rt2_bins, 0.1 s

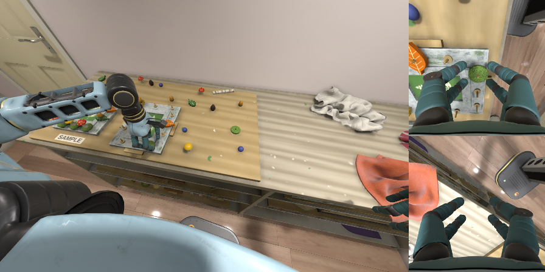R 312 -400 970, 0 0 -100, -68 74 0, 42, tips 19 -29 131, 19 29 131, -19 29 131, -19 -29 131. L 339 310 913, 0 0 -100, -99 -13 0, 34, tips 18 25 131, 19 -25 131, -19 -25 131, -19 26 131. Base. Head 18 53. Camera 121 23 1342, 57 18 -80, 31 -95 0

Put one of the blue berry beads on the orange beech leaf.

0 128 128 128 128 128 128 158 128 128 128 128 128 128 128 128 128 128 128 128 134 111 130 128 128 128 175 128 128 128 128 128 128 128 128 128 128 128 128 128 128 128 128 128
